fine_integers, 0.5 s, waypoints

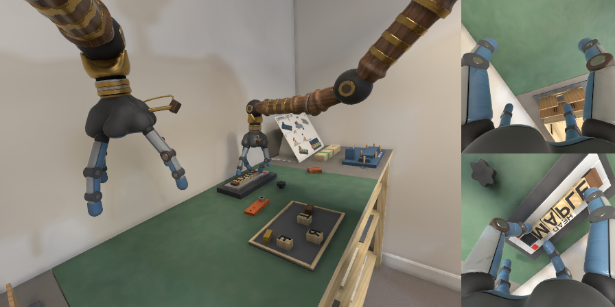R 774 -434 63, 4 11 -99, 98 -22 1, 41, tips 0 -30 178, 118 0 176, -1 30 178, -117 0 176. L 760 192 248, 4 -8 -100, -98 -18 -2, 195, tips 0 110 179, 110 0 179, 0 -110 179, -110 0 179. Base. Camera 343 473 401, 51 -83 -25, -86 -50 -10
77363,-43352,6348,-24030,-19211,-1452,4056,0,-3040,17772,11830,2,17586,-54,2976,17769,-11735,3,17577,76037,19236,24833,23839,-19847,1227,19540,0,10977,17882,10985,1,17878,-1,-10984,17878,-10984,1,17878,0,0,0

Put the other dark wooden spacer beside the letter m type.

73861,-40719,8789,-25387,-20182,-3644,4493,0,-3239,17872,14495,2,15870,-54,3176,17869,-14327,3,15946,75968,19256,24874,23838,-19846,1244,19540,0,10979,17881,10987,2,17877,-1,-10987,17877,-10987,1,17877,6,-10,-4
